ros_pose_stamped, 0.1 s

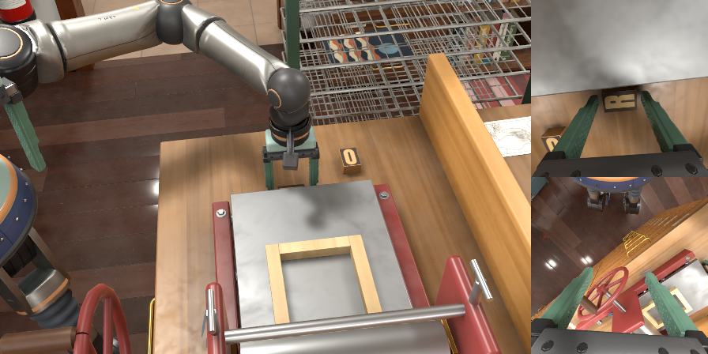R 343 58 347, 0 0 -100, 0 100 0, 80. L 420 483 23, 0 0 -100, -73 -69 0, 64. Camera 888 -105 810, -48 53 -70, 77 63 -5
right_pose: {position: {x: 0.3426, y: 0.0585, z: 0.3473}, orientation: {x: 0.000, y: 1.000, z: 0.001, w: 0.000}}
right_gripper: {position: 0.0800}
left_pose: {position: {x: 0.4203, y: 0.4832, z: 0.0231}, orientation: {x: -0.918, y: 0.396, z: 0.000, w: 0.000}}
left_gripper: {position: 0.0643}

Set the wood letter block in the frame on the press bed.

left_pose: {position: {x: 0.4202, y: 0.4832, z: 0.0205}, orientation: {x: -0.918, y: 0.397, z: 0.000, w: 0.001}}
